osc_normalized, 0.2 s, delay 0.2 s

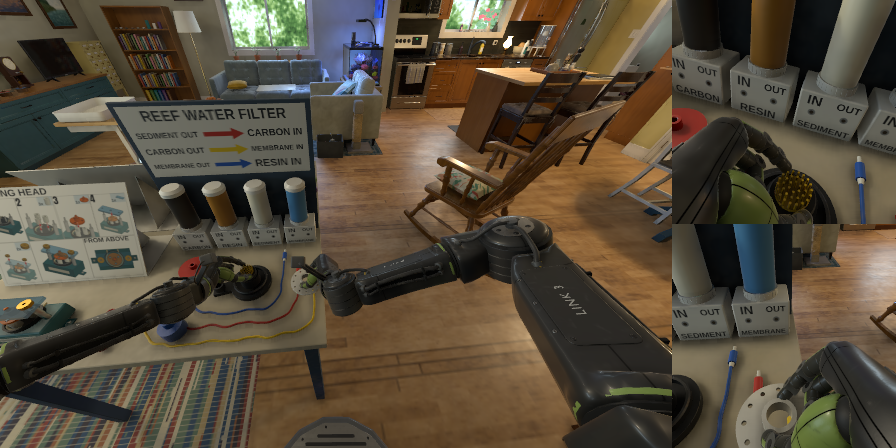R 470 82 93, 17 58 -80, 96 -27 1, 17, tips 15 24 124, 15 66 125, 6 45 62, -10 43 56, -22 41 51. L 508 274 71, 43 -56 -71, -79 -61 0, 25, tips 18 -19 124, 19 -73 126, 6 -45 63, -10 -43 56, -22 -42 51. Base. Head 0 42. Camera 107 2 621, 74 0 -67, 0 -100 0

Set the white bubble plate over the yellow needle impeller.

[0.000, 0.000, 0.000, 0.000, 0.000, 0.000, 0.97, 0.000, 0.000, 0.000, 0.000, 0.000, 0.000, 0.000, 0.000, 0.000, 0.000, 0.000, 0.000, 0.000, 0.000, 0.000, -0.038, 0.053, 0.085, 0.000, 0.000, 0.000, 0.36, 0.003, 0.020, 0.000, 0.001, -0.018, 0.000, 0.000, -0.005, 0.021, 0.001, -0.007, 0.015, -0.006, -0.001, -0.007, 0.000, 0.000, 0.000, 0.000, 0.000]
